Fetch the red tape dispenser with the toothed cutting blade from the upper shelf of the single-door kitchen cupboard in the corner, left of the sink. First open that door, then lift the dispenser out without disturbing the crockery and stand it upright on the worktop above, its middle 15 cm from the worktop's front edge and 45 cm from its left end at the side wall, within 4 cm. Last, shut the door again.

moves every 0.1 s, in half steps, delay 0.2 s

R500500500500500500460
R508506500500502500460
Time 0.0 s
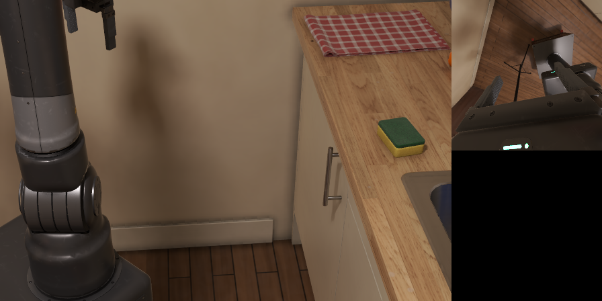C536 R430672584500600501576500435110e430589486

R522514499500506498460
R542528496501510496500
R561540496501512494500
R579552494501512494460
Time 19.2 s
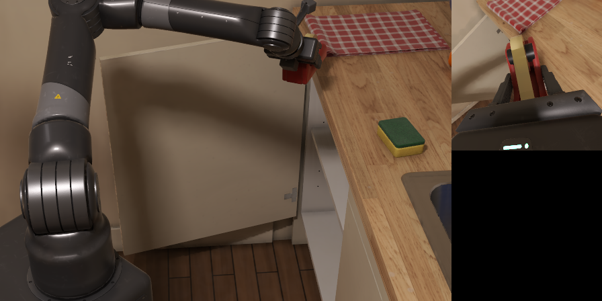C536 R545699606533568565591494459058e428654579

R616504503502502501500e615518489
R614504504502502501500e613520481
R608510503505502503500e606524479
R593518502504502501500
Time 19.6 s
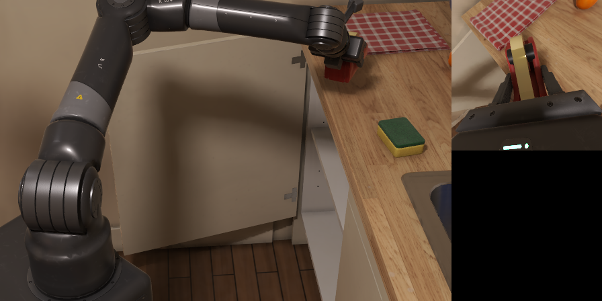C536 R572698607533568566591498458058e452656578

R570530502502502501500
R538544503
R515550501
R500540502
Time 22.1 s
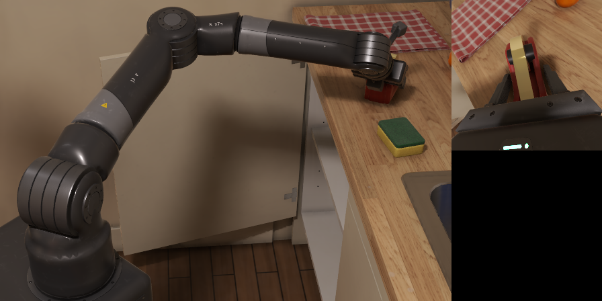C536 R593712607533567566590499456068e473667574

R500488498
R497474495502502501500
R494446491
R487420489e486462493
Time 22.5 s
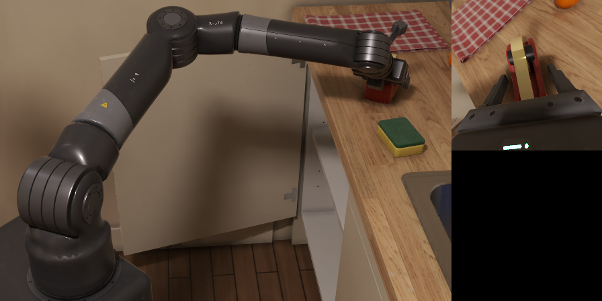C536 R593710607533567566590499456085e473666574

R460412495503502495500e450458506
R426424507506504490500e408458518
R403454523511506487500e377468527
R395486533513508487500e369486527
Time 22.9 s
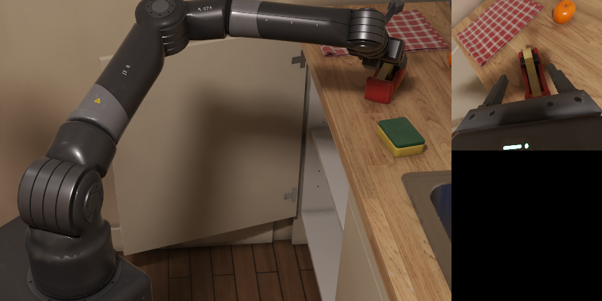C536 R587695606535565567589499455085e469659573

R392506540516510488500e364500524
R392510540518510490500e364508516
R394514538518512490500e367516509
R394516540519512491460e367522503
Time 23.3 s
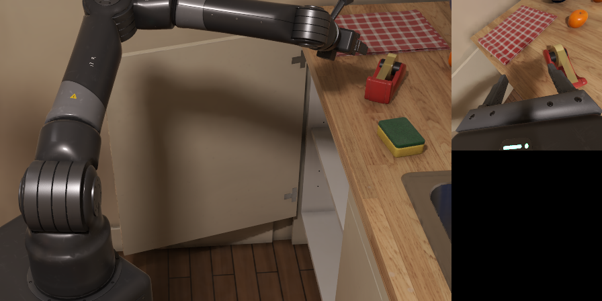C536 R565692613545554571586496449085e442655579

R394516540517514492460e365528495
R394516540515516492460e365532487
R394516540513516495500e367534478
R394516540512516497460e373534469
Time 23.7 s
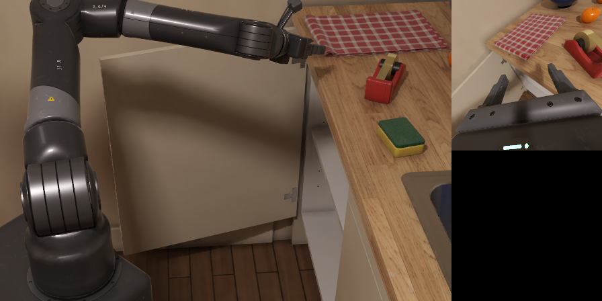C536 R546695620554543573581497442085e415659580

R394514540510518498460e379528459
R394516538508518498468e386520451
R394516538506518501500e398504444
R394516540503518503500e413486438
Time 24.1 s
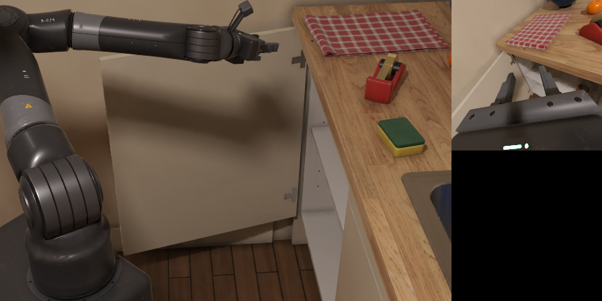C536 R521698630565535568572500431047e388666574

R394514540501518504500e429462437
R394516540499518504500e450440436
R394516540497516505500
R393514542497514505500
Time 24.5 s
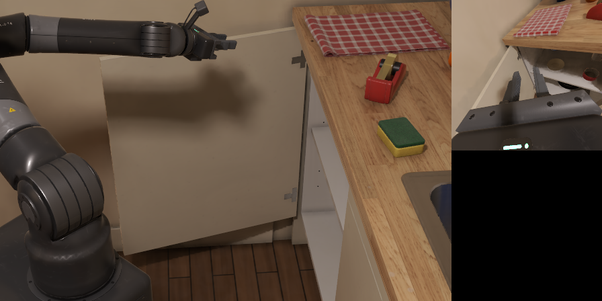C536 R499702638572534560563503422028e369663562

R392514540497514505500
R390514541497512505500
R392512540497510503500
R393510542497510503500
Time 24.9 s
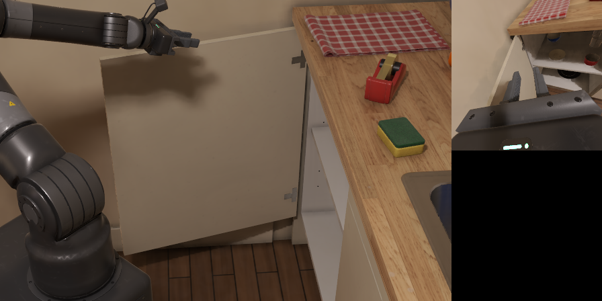C536 R480704646576537553555504417028e365647551

R393510544498510500500
R393508544498508500500e505498503
R394510546498506500500
R396510547498506500500
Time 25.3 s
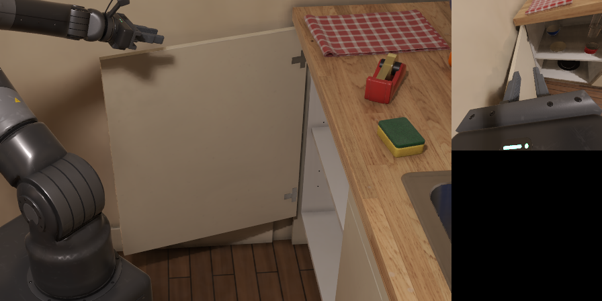C536 R454707656580539546548503412028e367641548

R397522549498506500500
R401528550500506500500
R407544551501506498500
R413558550501506498500
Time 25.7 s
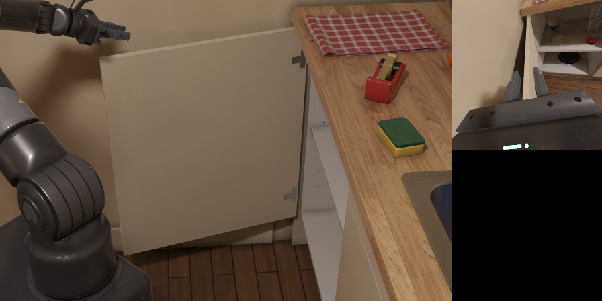C536 R433710666582540541544502410028e366645551

R422574545500506498500
R431584539500506500500
R449598527500508500500
R467606516500510500500
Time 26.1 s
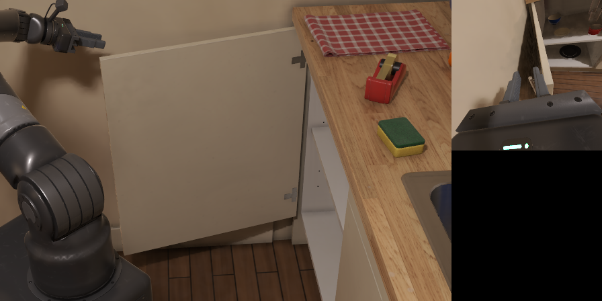C536 R415723676584539537540502408028e366662559

R493610504498510499500
R513606495498512499500
R519586485498512500500
R516564480498512500500
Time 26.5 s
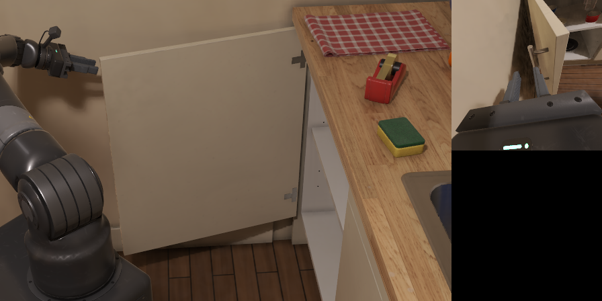C536 R410742679587539531534502406028e369683567

R509532486
R502512493
R498500499500500500500
hold
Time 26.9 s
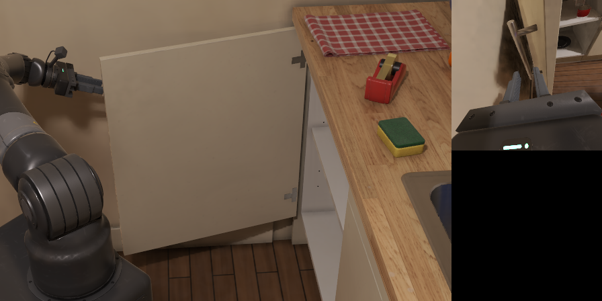C536 R413756676589539524526500403028e372693570

hold
R515500505501500498500
R533502509501500496500
R551506515501500494500
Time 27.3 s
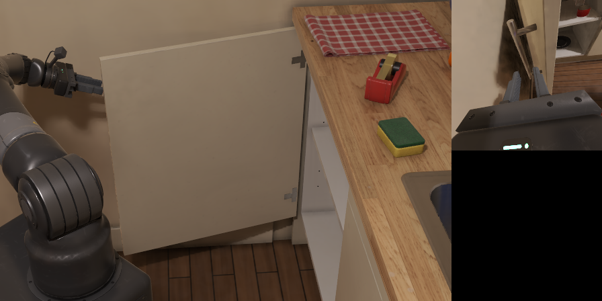C536 R413756676589539524526500403028e372693570

R556506518502500491487
R553506514502500493500
R537504510503500495500
R520500506
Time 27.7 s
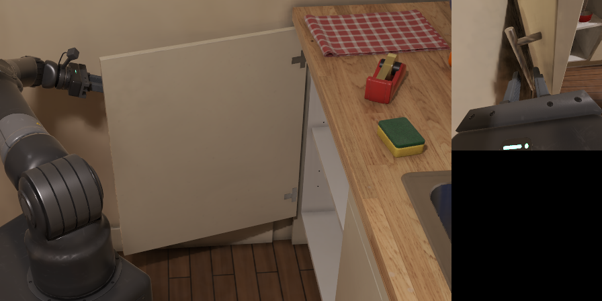C536 R423758679591534524526500403028e376696572

R509500502500500498500
hold
R500500500500500500493
hold
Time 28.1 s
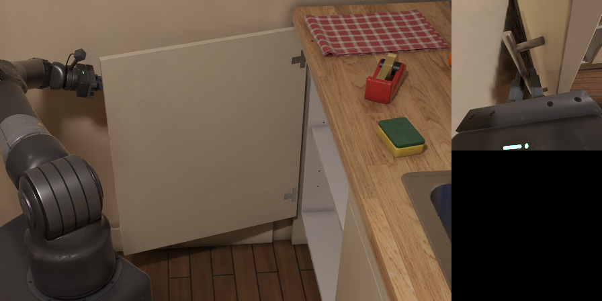C536 R427758680591533524526500403015e378698573

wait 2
R499500496500500500496
R504500483
R510500465499504502500
R519500440499508506500
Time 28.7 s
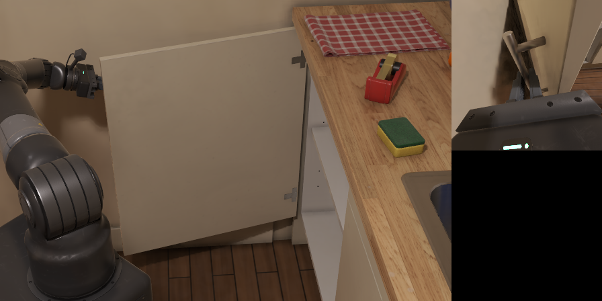C536 R427758680591533524526500403012e378698573

R528500417498514509500
R537500399498520511500
R546500390498524511500
R551500387499528513500
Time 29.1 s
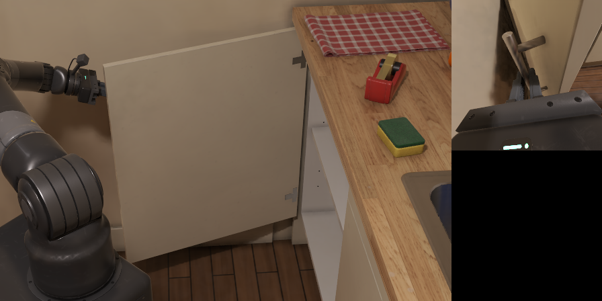C536 R430758671591535522523500403012e370689568

R556502390499530515500
R559502393500532516500
R564502396500530516500
R567502400502528516500
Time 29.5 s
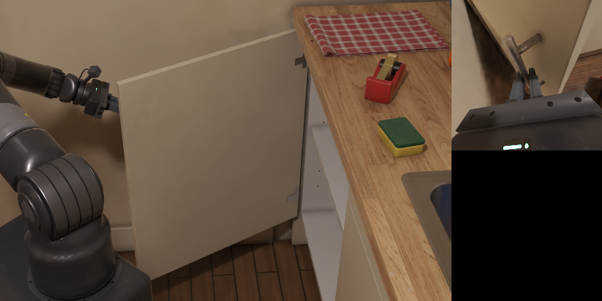C536 R439759648590543506507500400012e366675564

R571500403501528514500
R575500408503522512504
R578500414502518510500
R581500419502512510500
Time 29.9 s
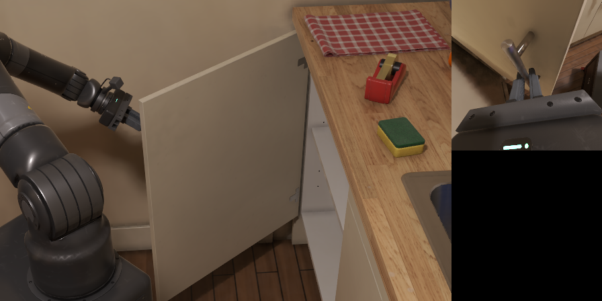C536 R454759625583554487485500401012e370663563

R584500422502506508500
R590500427501502506500
R590500431501502506500
R593500435501500506500e545480518
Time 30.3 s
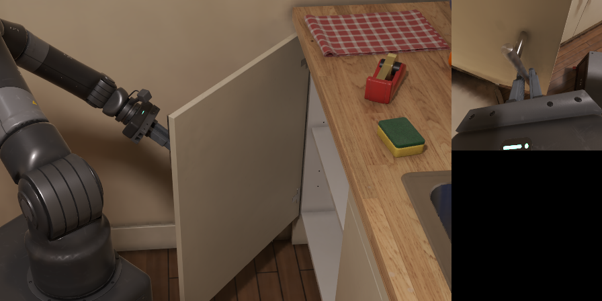C536 R469760609579559482477500403012e376656564

R597500440501498506500
R600500443501496506500
R601500449501494504500
R604500453501494504500
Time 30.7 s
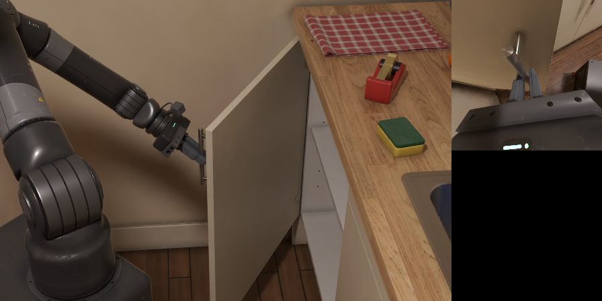C536 R490760594577562483478500402012e384652567

R605500456501492504500
R610500461501490504500
R609500468501488504500
R613500473501486504500
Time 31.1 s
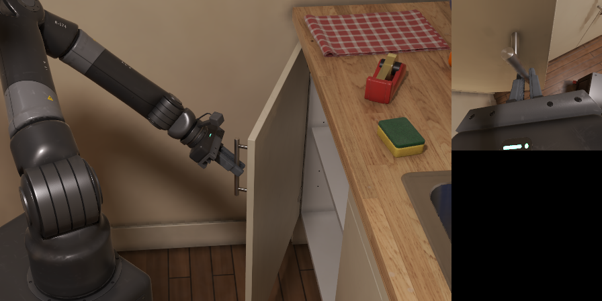C536 R512760584576564488484500401012e396654573

R612500477501484504500
R613500483501482504500
R608500489500482502500e591524521
R595500494500482502500e578528516
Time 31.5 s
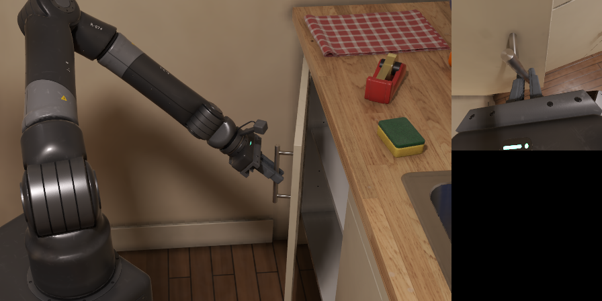C536 R535760578575566496495500400012e413657579

R576502498500484502500e564524511
R553502500500488500500e550514504
R539502501500490500510e538510503
R531502501500492500507e527510502
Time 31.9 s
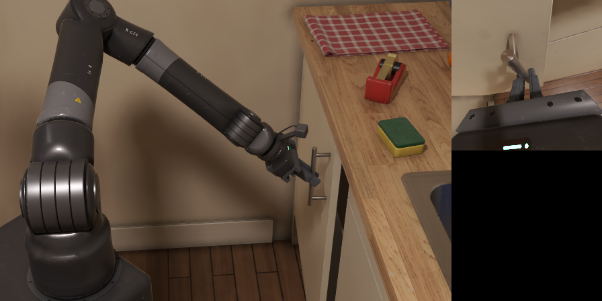C536 R553760576574567505506500400012e430662582

R527502502500492500500e523512503
R516502500e515508501
Re504504501
hold
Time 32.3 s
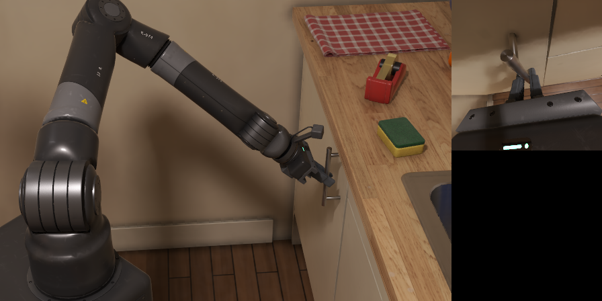C536 R562760575574567510514500401018e437664583

R500498502
hold
hold
hold
R489490498500500500540
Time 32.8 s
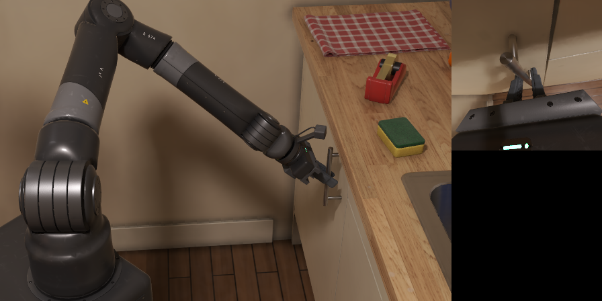C536 R563760576574567511514500401019e437664583

R475476498500500500540
R456460496500500502540
R443448495500502502540
R432436506499504506540
R426432518498506511540
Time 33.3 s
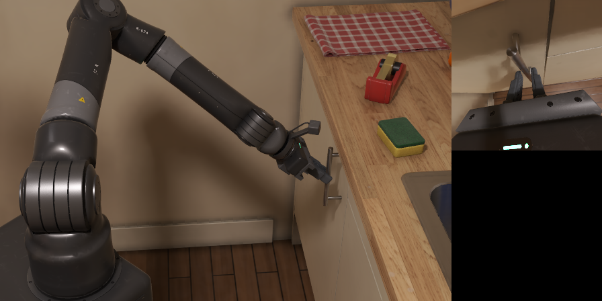C536 R559757576573567511515500401020e433659581

R431434523499506513540
R439444521498506511539
R457458517498504509500
R472472511498504507500
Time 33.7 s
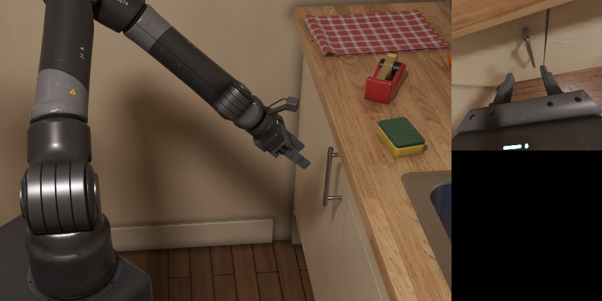C536 R543743578570571508511501401060e427634569

R487486505
hold
hold
hold
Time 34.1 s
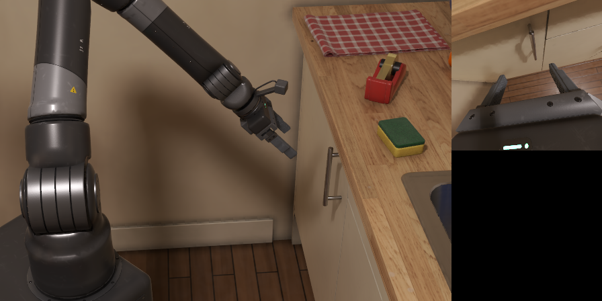C536 R537736581567574506508500400090e429621558

R500498500
hold
hold
hold
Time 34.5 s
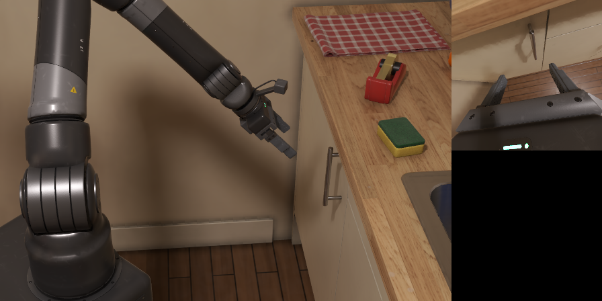C536 R537736581567574506509500400090e429621558

hold
hold
hold
hold
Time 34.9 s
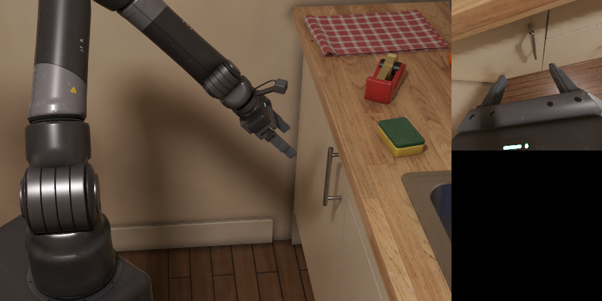C536 R537736581567574506509500400090e429621558

hold
hold
hold
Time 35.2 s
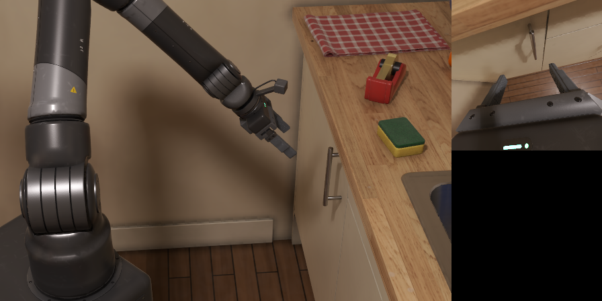C536 R537736581567574506509500400090e429621558

hold
R500500500
done
